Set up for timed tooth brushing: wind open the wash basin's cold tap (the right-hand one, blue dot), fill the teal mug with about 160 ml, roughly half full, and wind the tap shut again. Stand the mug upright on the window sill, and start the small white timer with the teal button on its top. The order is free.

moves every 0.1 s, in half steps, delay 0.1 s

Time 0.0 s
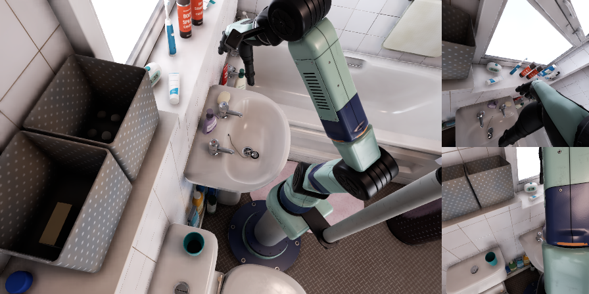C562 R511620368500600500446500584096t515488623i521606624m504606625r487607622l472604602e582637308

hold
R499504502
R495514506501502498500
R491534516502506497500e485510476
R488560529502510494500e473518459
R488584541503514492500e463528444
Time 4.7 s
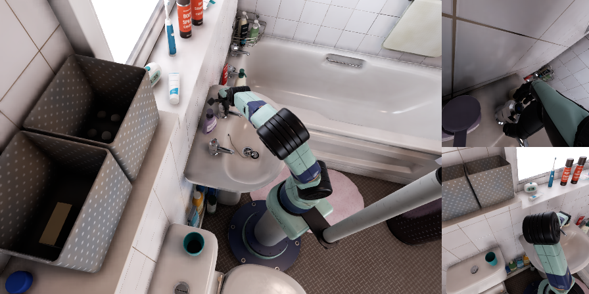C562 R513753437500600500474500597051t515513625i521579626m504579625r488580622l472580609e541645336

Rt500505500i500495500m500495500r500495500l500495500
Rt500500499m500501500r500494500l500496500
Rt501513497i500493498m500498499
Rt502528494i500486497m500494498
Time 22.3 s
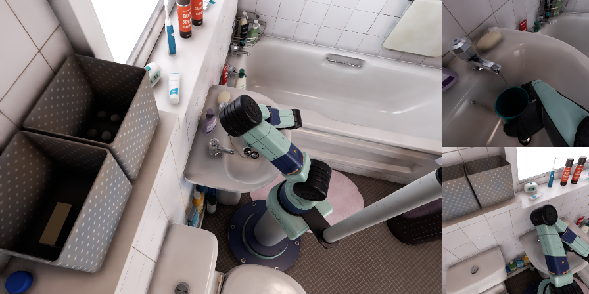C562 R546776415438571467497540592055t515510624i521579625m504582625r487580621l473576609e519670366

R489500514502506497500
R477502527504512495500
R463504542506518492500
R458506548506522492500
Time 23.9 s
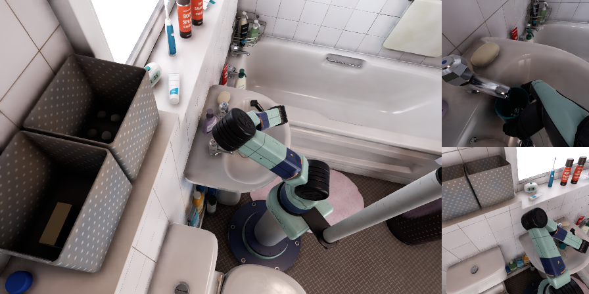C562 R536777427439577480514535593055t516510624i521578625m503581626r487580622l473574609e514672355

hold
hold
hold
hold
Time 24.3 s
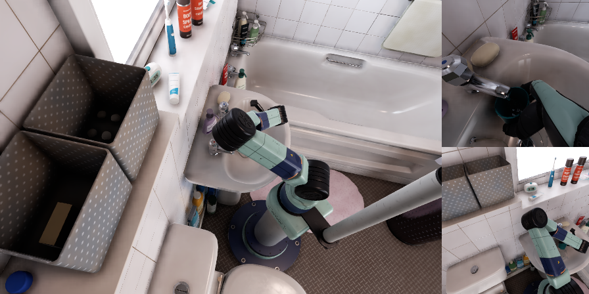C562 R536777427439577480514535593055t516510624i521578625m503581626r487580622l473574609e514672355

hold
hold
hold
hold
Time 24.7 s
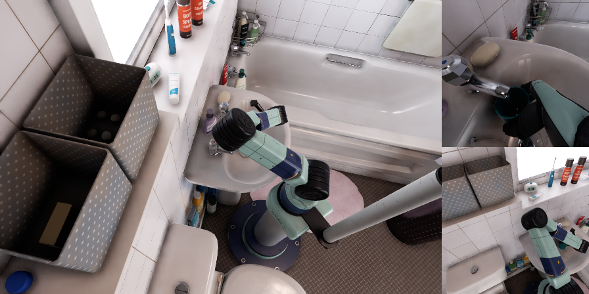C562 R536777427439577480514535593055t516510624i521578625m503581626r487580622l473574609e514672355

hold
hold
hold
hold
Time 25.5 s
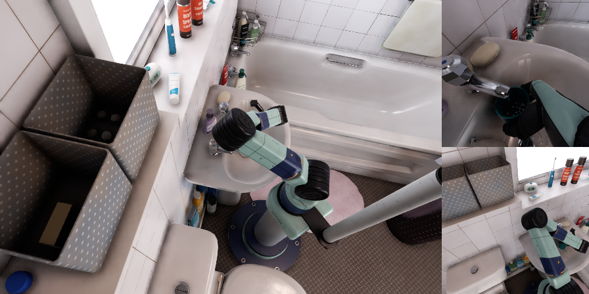C562 R536777427439577480514535593055t516510624i521578625m503581626r487580622l473574609e514672355

Rt500533494m501487498r501496499
hold
hold
hold
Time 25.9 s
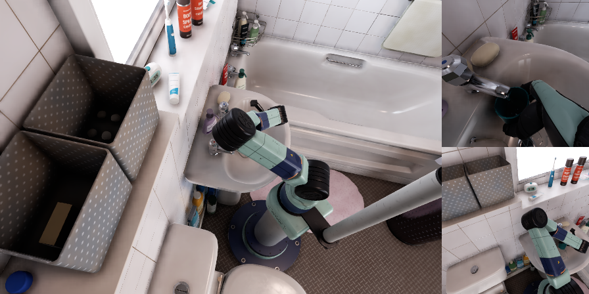C562 R536777427439577480514535593055t516510624i521578625m503581626r487580621l473574609e514672355

hold
hold
hold
hold
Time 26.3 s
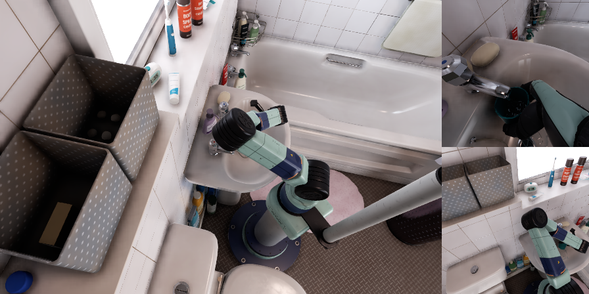C562 R536777427439577480514535593055t516510624i521578625m503581626r487580621l473574609e514672355

hold
hold
hold
hold
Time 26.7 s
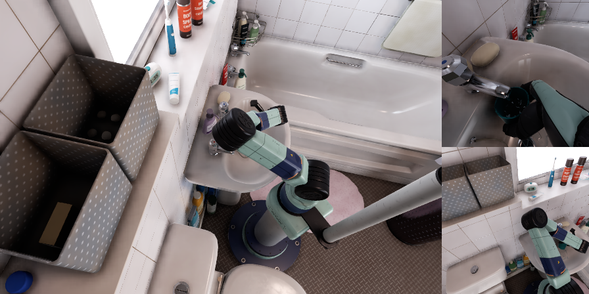C562 R536777427439577480514535593055t516510624i521578625m503581626r487580621l473574609e514672355

hold
hold
hold
hold
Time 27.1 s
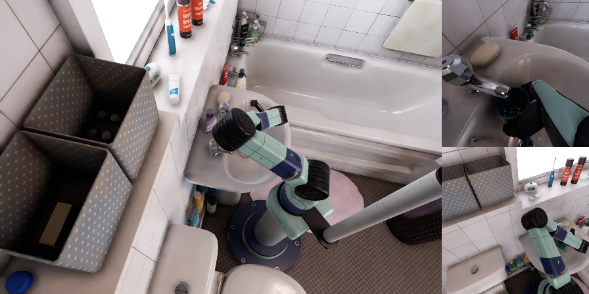C562 R536777427439577480514535593055t516510624i521578625m503581626r487580621l473574609e514672355

hold
hold
hold
hold
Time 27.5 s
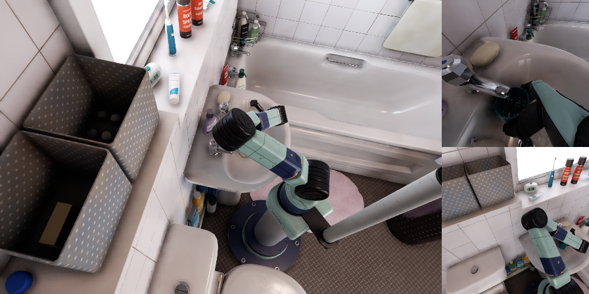C562 R536777427439577480514535593055t516510624i521578625m503581626r487580621l473574609e514672355

hold
hold
R503498500
R518498493501502498500
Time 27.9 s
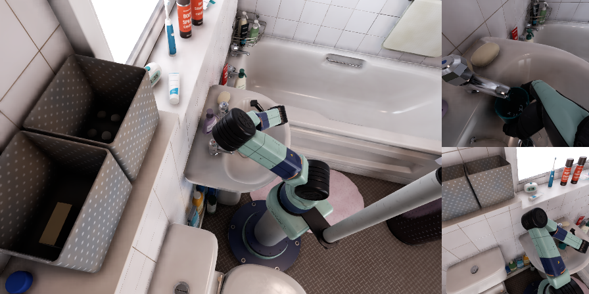C562 R536777427439577480514535593055t516510624i521578625m503581626r487580621l473574609e514672355

R537496485
R559490475
R570478471503500502500
R557446475508494509500
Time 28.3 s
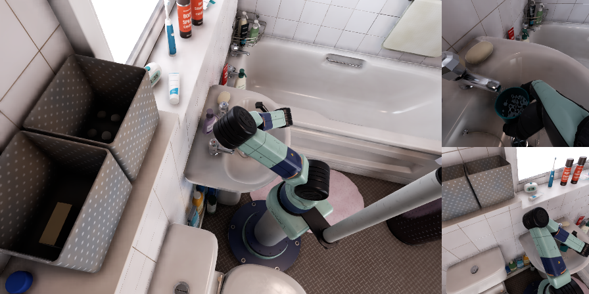C562 R543776424439577482515534593055t516510624i521578625m503581626r487580621l473574609e515672356

R528416486512488517500
R501392498517484521500
R486384505517484521500
R476380509515486519500e550440435
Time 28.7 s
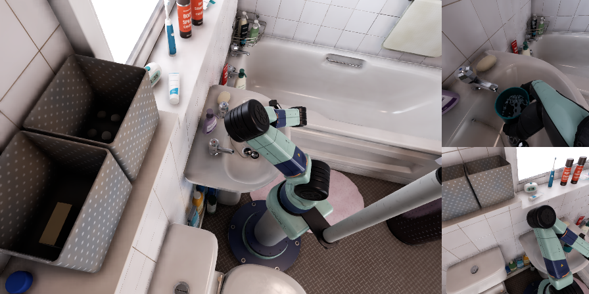C562 R548758422432572484504526597055t516510624i521578625m503581626r487580621l473574609e525659354

R469378514512488517500e541452423
R461378518512492514500e528468413
R457378520510496510500e517484409
R454378520510500507500e506498414
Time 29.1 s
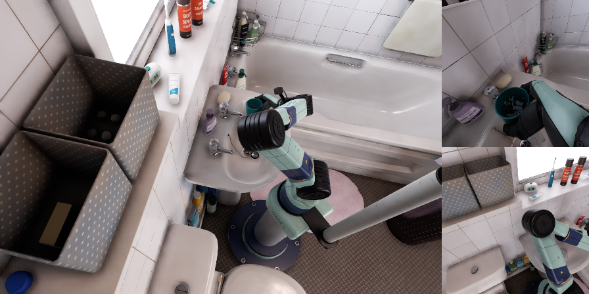C562 R542739424428567485497519598055t516510624i521578625m503581626r487580621l473574609e530653343

R454378520510500507500e498506423
R453376522510500507500e496510439
R453378522508500509500e495512451
R453378522508500509500e496510462
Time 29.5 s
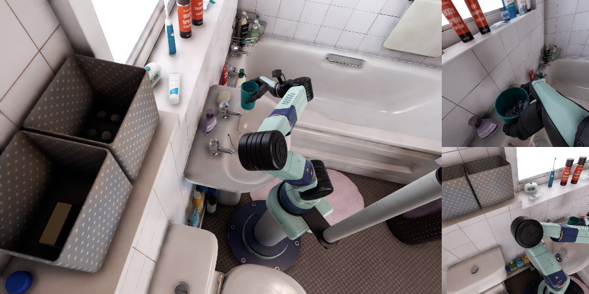C562 R534716428425565489497513599055t516510624i521578625m503581626r487580621l473574609e530654328

R453378522508500509500e498508470
R453376522510500507500e500506477
R453378522510500507500e501502486
R449382524510500507500t502533493m501487497r500497500e503500492
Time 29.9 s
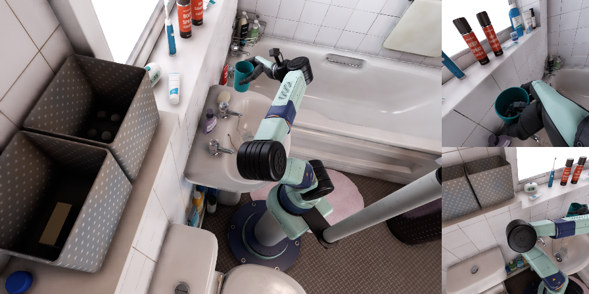C562 R524691433422562493496506600055t516510624i521578625m503581626r487580621l473574609e529656321

R442390526507498508500e503496502
R430404529507496508500e503496512
R418422535506492505500t501535493i499482497e500494523
R407448539505490504500e498496532
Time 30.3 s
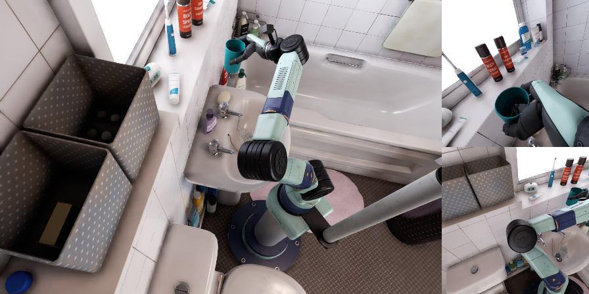C562 R512672438420559494494502600054t516510624i521578625m503581626r487580622l473574609e530655323

R401470540503488502500e494498538
R400490539500488503500e489504544
R401500540500488503500e484508548
R401508540502488501500t501533493r501496500e478514551
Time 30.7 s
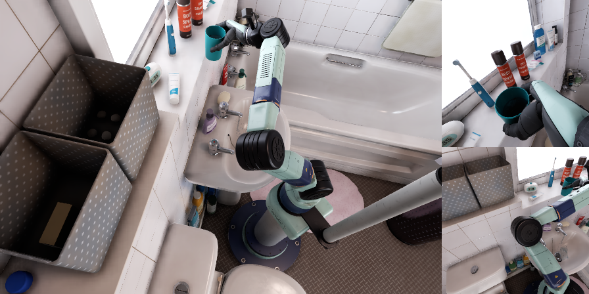C562 R493669446420559488486501599054t516510624i521578625m503581626r487580622l473574609e528655331

R405512538502488501500e477518553
R424524530500490500500
R449532521500492500500
R474536511
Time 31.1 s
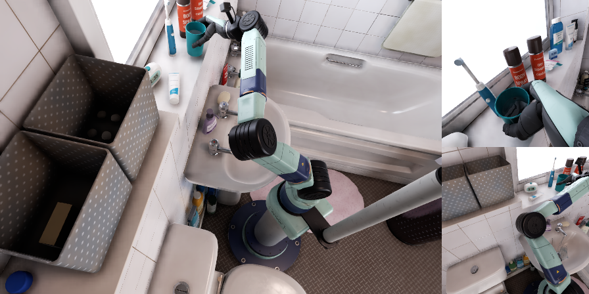C562 R479672451421559483479500598054t516510624i521578625m503581626r487580622l473574609e524658339

R491534506
R499522502
hold
hold
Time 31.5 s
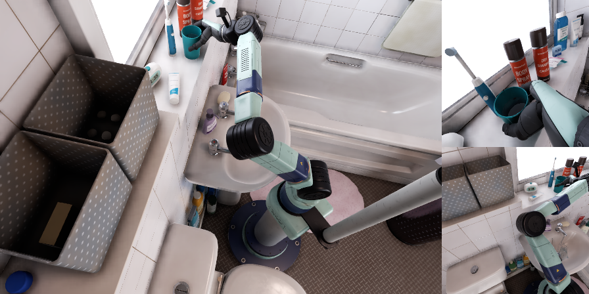C562 R477676452421558482478500598054t517510624i521578625m504581625r488579622l473574609e523659340

hold
hold
Rt499533494i499483497m501488498
hold
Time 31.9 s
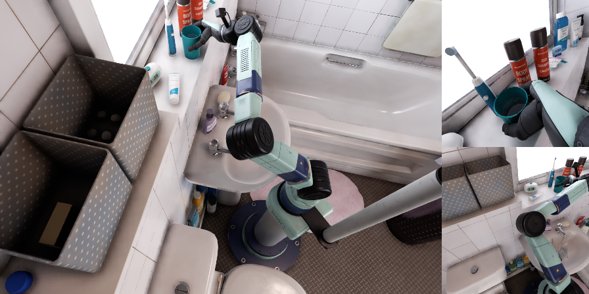C562 R477676452421559483478499598054t517510624i521578625m504581625r488579622l473574609e523659340

hold
hold
hold
hold
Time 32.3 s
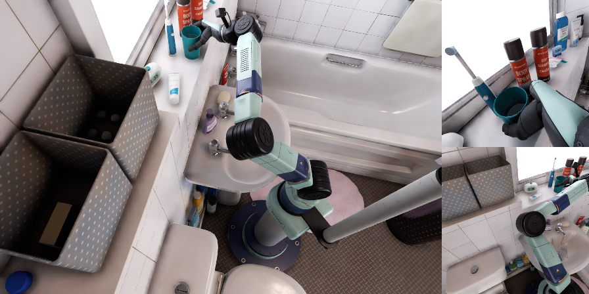C562 R477676452421559483478499598055t517510624i522578625m504581625r488579622l473574609e523659340

hold
hold
hold
hold
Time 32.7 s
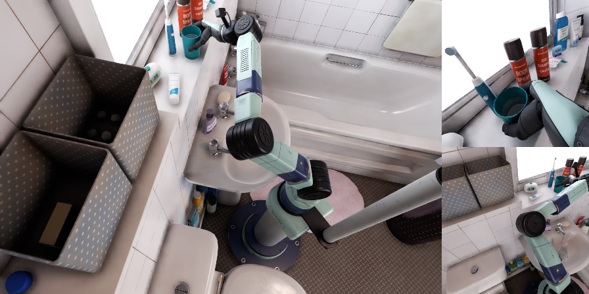C562 R477676452421559483478499598055t517510624i522578625m504581625r488579622l473574609e523659340

hold
hold
hold
hold
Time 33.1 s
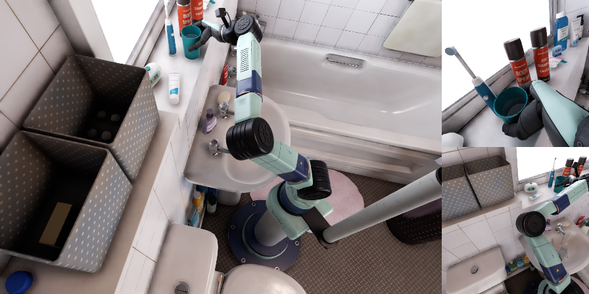C562 R477676452421559483478499598055t517510624i522578625m504581625r488579622l473574609e523659340

Rt498533494
hold
R500500500500500500500
hold
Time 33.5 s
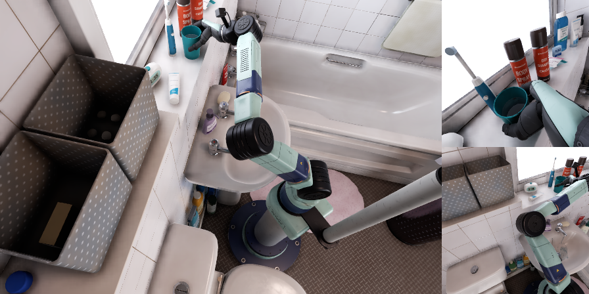C562 R477676452421559483478499598055t517510624i522578625m504581625r488579622l473574609e523659340

hold
hold
R500498500
hold
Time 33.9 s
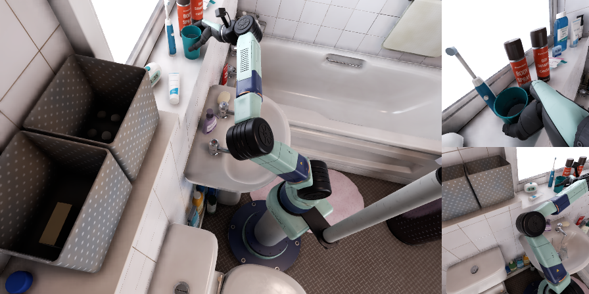C562 R477676452421559483478499598055t516510624i521578625m504581625r488579622l473574609e523659340

hold
R500500500
Rt500530495i499485497m500489498
R500502500t500514499i500493499m500495499r500498500
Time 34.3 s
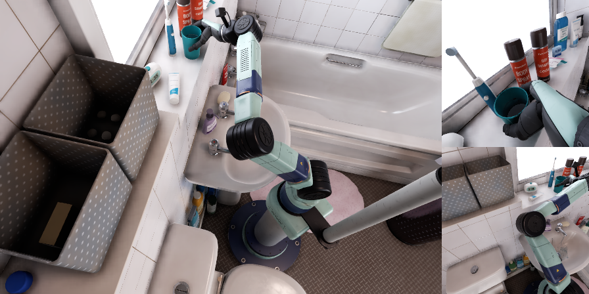C562 R477676452421559483478500598055t516510624i521578625m504581626r488579622l473574609e523659340

Rt500499500i500501500m500501500r500501500
Rt500498500i500503500m500503500r500503500l500503500
Rt500496500i500504500m500504500r500505500l500505500
Rt500490500i500514500m500512500r500513500l500517499
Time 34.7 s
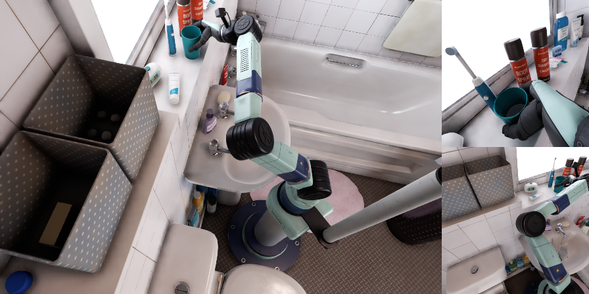C562 R477676452421559483478499598060t516507624i522580625m504583626r488581622l472576609e523659340

Rt499490500i500514500r500512500l500516498
Rt499495500i499509500m500507500
Rt499500500
R513500503t500502500
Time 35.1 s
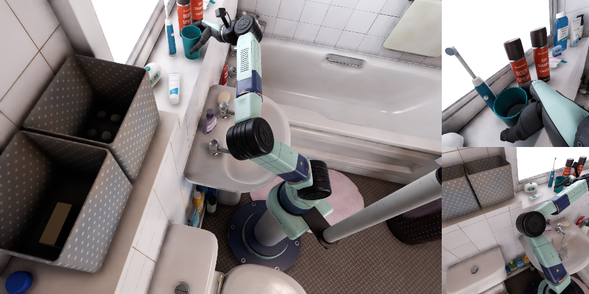C562 R477676452421559483478499598081t515498624i521594626m504594626r488594622l472592607e523659340

R532502507
R559498515499500502500t500501500
R580494521
R600492521501498498500e527476531
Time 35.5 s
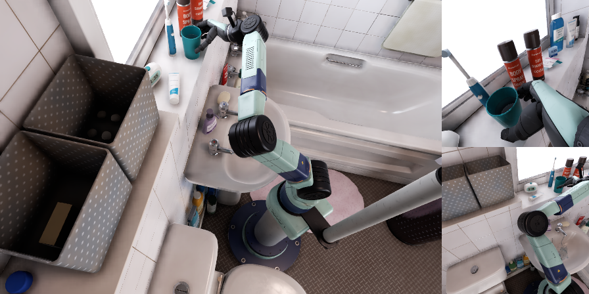C562 R484676454421558482478500598080t515499624i521594626m504594626r488594622l472593607e525658341

R613498516504492495500e532476534
R604520502510482490500e528480532
R582542485517474488500e523484523
R556562470521466483500
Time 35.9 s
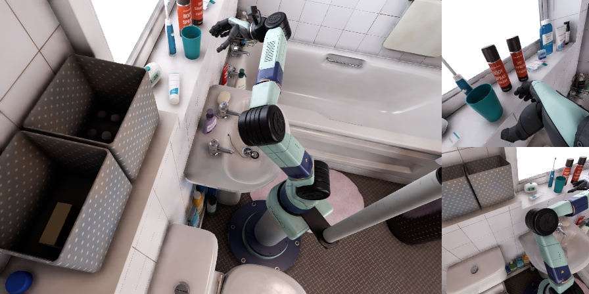C562 R505679455425563479469495595079t515500624i521594626m504594626r488594622l472593607e532653347

R547566465522464481500
R538568466522464481500
R536568467523464483500
R528566471523464483500e495506514
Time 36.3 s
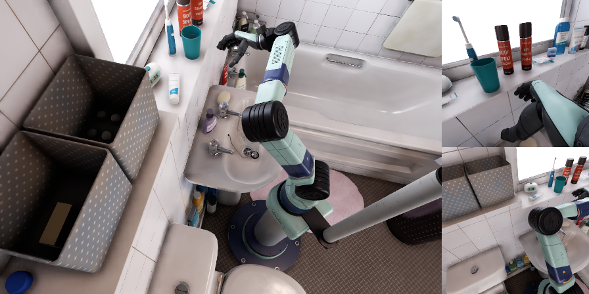C562 R513691448438574473448487585079t515500624i521594626m504594626r488594622l472593607e533652349

R523564473522464481500e489510514
R514562478522464481500e485514516
R509560479522464481500
R502558484523466483500
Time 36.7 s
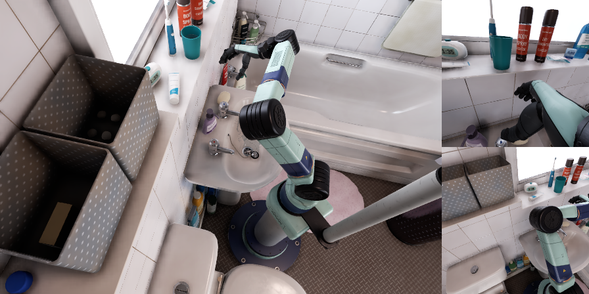C562 R516702444452583472431483571079t515500624i521594626m504594626r488594622l472593607e532653351

R497558485522466481500
R491558488522466481500
R490556487522464481500
R490558487523464483500e474526505
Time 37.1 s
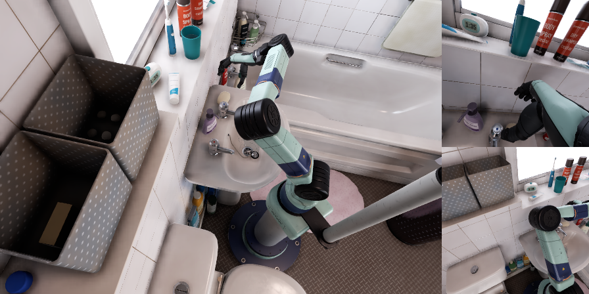C562 R516714441470593477414484549079t515500624i521594626m504594626r488594622l472593607e528657354

R490556487523464483500
R490558487523464483500
R490556487521466483500
R490558487521466483500
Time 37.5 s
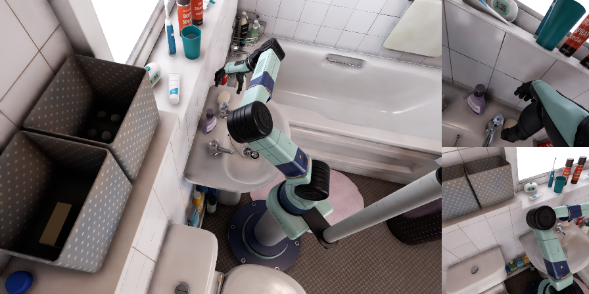C562 R515724439483597484405488528079t515500624i521594626m504594626r488594622l472593607e524660354

R490558487522466481500
R491566488522466484500e470532490
R491574488518470486500e468536493
R496582492513480490500
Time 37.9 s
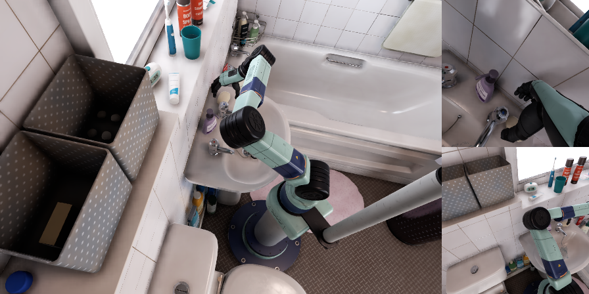C562 R514737437497600497400497504079t515500624i521594626m504594626r488594622l472593607e518667352

R496582495508490493500
R501572498
R500556500
R500534500
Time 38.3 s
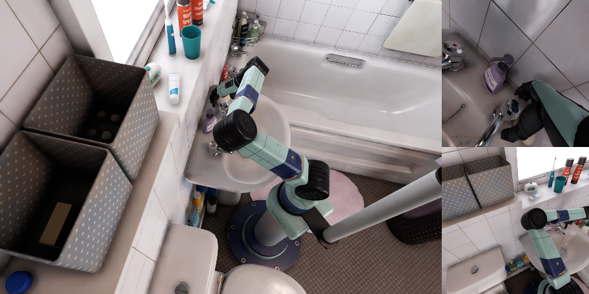C562 R514751437500600500400500499079t515500624i521594626m504594626r488594622l472593607e514672354

hold
R500504500
hold
hold
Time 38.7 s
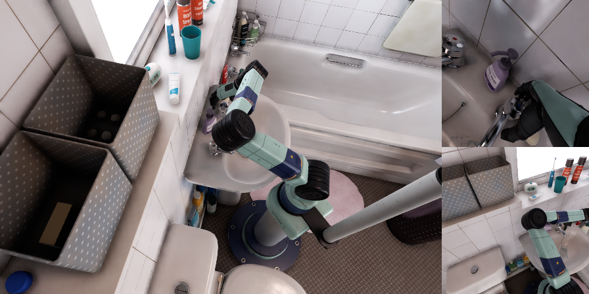C562 R513753437500600500400500500079t515500624i521594626m504594626r488594622l472593607e514673354

hold
hold
hold
Rt500501500m500499500l500501500
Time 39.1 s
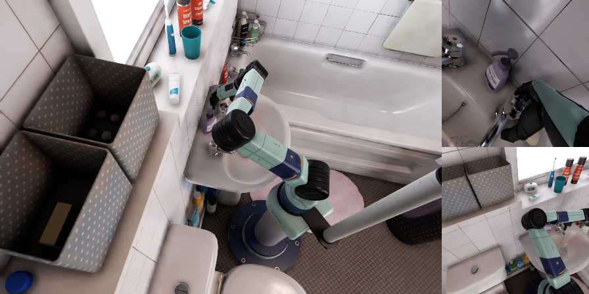C562 R513753437500600500400500500079t515500624i521594626m504594626r488594622l472593607e514673354

Rt500512500i500489500m500489500r500489499l500482502
Rl500482502
Rt500511500i500490500m500488500r500489500l500486501
Rt500510500i500490500m500488500r500488500
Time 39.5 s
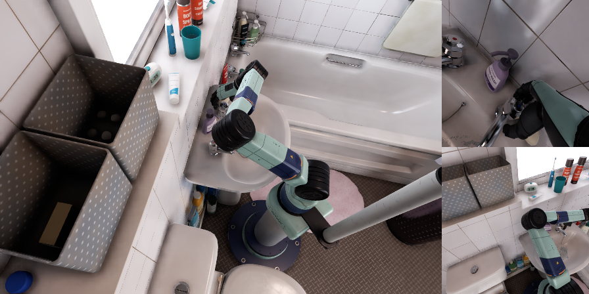C562 R513753437500600500400500500057t515511625i521583626m504583626r488583621l472576609e514673354

Rt500510500i500489500m500488500r500488500l500498500
Rt500509500i500493500m500494500r500495500
Rt500500499i500497499m500499499r500496500l500498500
Rt501514497i500490498m501495498
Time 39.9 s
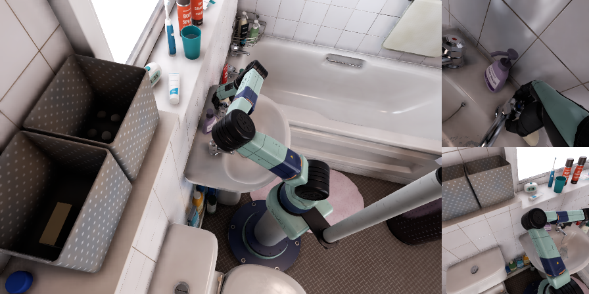C562 R513753437500600500400500500043t515518625i521578626m504575626r488573622l472574609e514673354

Rt502527492i500483496m501491497
Rt503532490i500480496m501489497
R500498500500508500500
R500498500500522500500t503532490i499477495m500486497r500497500l500497500
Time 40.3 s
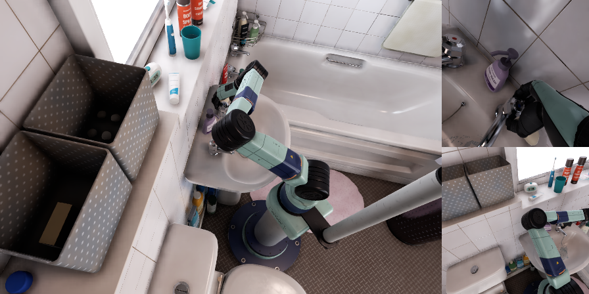C562 R513753437500600500400500501039t515521624i522577626m504575625r488571622l472573610e514673354

R500498500500542500500t503531491
R500498500500560500500t504529492i498480496m500488497r500497500e487508442
R500500500500574500500t504525493i498482496m500490497e482516425
R499500502501580498500t503521495i499485497m501491497e479524416
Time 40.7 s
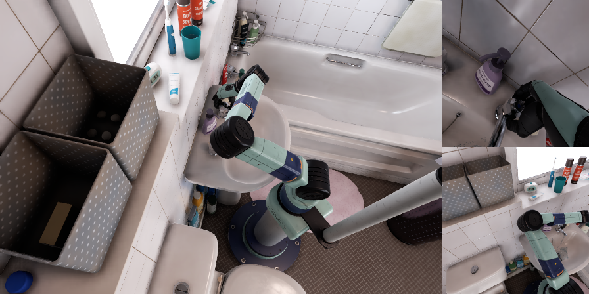C562 R513753437500600499406500534039t515520624i521576626m504574626r488567621l472570610e512674345

R499500502501582498500t502518496i499487498m501492498e480530411
R499498502503582500500t501516497i499488498m501494499e478540410
R499498502503576500500e479546419
R498498503503568500500t501516497i499489498e481550430
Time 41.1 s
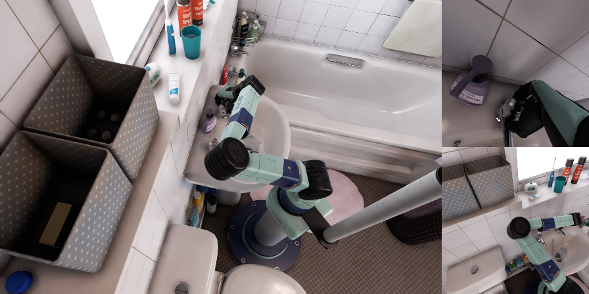C562 R513753437500600500434500575040t515518624i522575626m504573626r488567621l472570610e508680330

R498500503501556498500i499490498m500495498
R498500503500544500500
R499500502500532500500
R499500502501526498500t504521496
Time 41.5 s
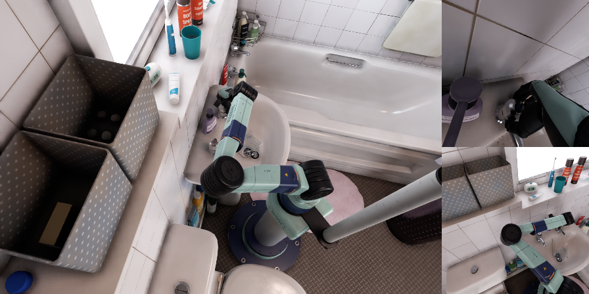C562 R513753437499600499460500592041t514517624i521574625m504572625r488567621l472570610e505687322

R499500502501524498500t504522495
R498500503501524498500i499490498
R499498504500520500500t504523495
Rt505524495m500495499
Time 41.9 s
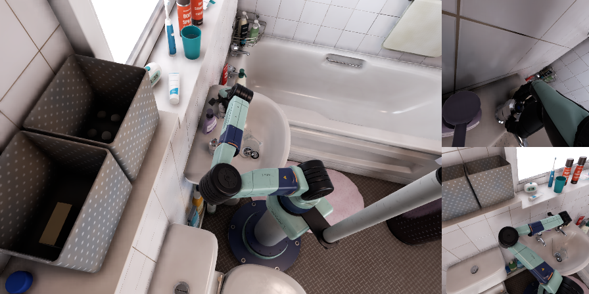C562 R513753437500600500474500597040t513517624i521574625m504572625r488567621l472570610e504691318

Ri499490498
hold
Rt506523495
Rm500496499
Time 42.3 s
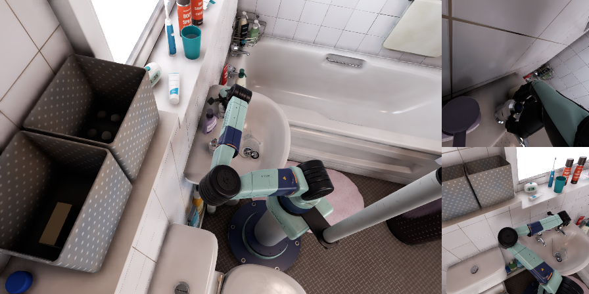C562 R513753437500600500476500597040t514517624i521574625m504571625r488567621l472570610e504691318

hold
Rt506522496m500497499
hold
hold
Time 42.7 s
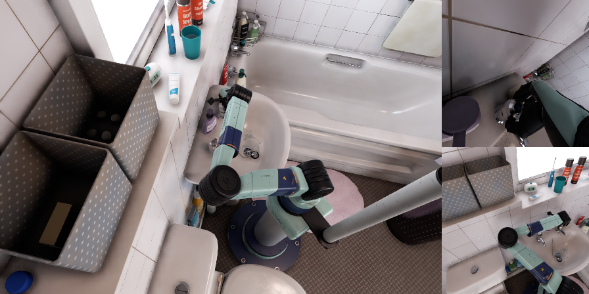C562 R513753437500600500476500597040t514517624i521573625m504571625r488567621l472570610e504691318

R498500503500504500500t507522496i499491499
R498500503500512500500e505492494
R496500502500518500500e504494491
R496500502500522500500t507521496i499492498e501504488
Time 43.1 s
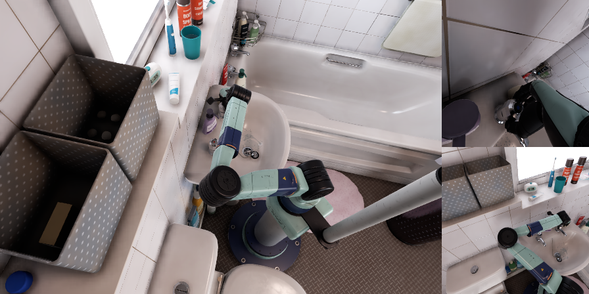C562 R513753437500600500480500598040t514517624i521573626m504571625r488567621l472570610e504691318

R496500502501522498500e496518489
R498500503501522498500t508519497i499493499m500499500e494518491
R498500503500522500500e496514495
R498500503500522500500e496512495
